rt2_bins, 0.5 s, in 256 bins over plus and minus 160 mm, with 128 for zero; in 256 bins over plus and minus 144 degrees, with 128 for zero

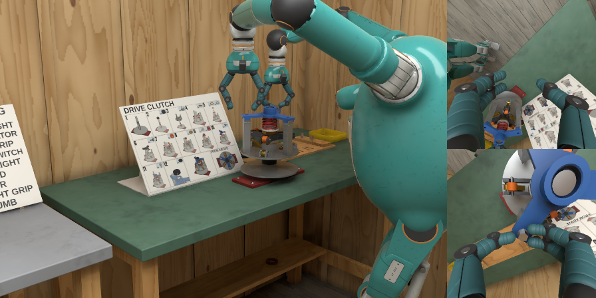R 448 -173 228, -1 -1 -100, 77 64 -1, 17, tips 0 -17 129, 12 17 130, -12 16 131. L 408 239 316, 1 0 -100, 95 33 1, 50, tips 0 34 145, 12 -33 147, -12 -33 146. Base. Camera -167 1655 604, 39 -88 -26, -91 -41 -1

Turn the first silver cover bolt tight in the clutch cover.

0 130 127 128 128 128 183 222 128 128 128 128 128 128 128 128 128 128 128 128 128 128 128 154 128 128 128 128 128 128 128 128 128 128 128 128
